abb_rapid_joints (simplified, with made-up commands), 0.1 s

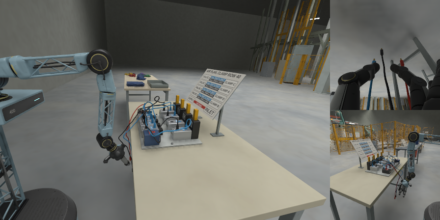R joints -2 75 3 112 -22 -37 -91, 659 124 579, 44 30 -85, -43 90 9, 27, tips 0 -26 176, 30 125 156, 0 24 178, -30 124 157. Torso joints 550. Base. Camera 681 -839 1309, 24 92 -32, 97 -23 5
MoveAbsJ [-1.7,75.2,3.3,112.1,-22.4,-37.3,-90.9], v10, fine, tool0;
g_MoveTo 26.7;
Set_thumb [0.0,-26.0,176.1];
Set_index [30.3,125.2,156.3];
Set_middle [0.0,24.0,178.0];
Set_ring [-30.3,124.4,156.8];
Set_torso [550.1];
Set_base [0.0,0.0,0.0];

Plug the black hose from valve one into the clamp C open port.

MoveAbsJ [-2.0,76.2,3.2,111.7,-21.2,-38.7,-90.9], v40, fine, tool0;
g_MoveTo 26.5;
Set_thumb [0.0,-26.4,176.2];
Set_index [30.3,125.6,155.8];
Set_middle [0.0,23.9,177.9];
Set_ring [-30.3,124.6,156.6];
